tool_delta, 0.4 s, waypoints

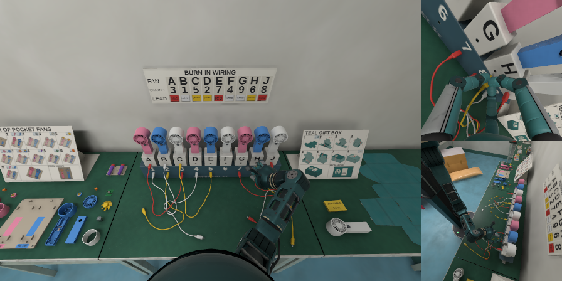R 226 676 479, -4 55 83, 85 -42 32, 1, tips 0 -13 151, 1 0 145, -11 6 151. Base. Head 0 46. Camera 816, 0 72 70, 100 0 0

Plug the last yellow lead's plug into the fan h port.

R505504513500500500501t498521486i497498498m522478479
